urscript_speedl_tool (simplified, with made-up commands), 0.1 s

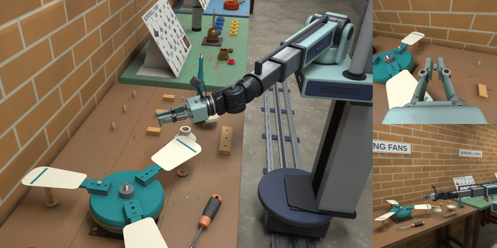R -61 549 885, -96 20 -19, -20 -1 98, 11. Base. Camera 1601, 1 54 84, 100 -2 0

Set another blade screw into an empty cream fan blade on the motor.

speedl(in_tool([0.000, 0.000, 0.000, 0.00, 0.00, 0.00]), a=5)
rq_move(255)
set_base([0.011, 0.255, 0.00])
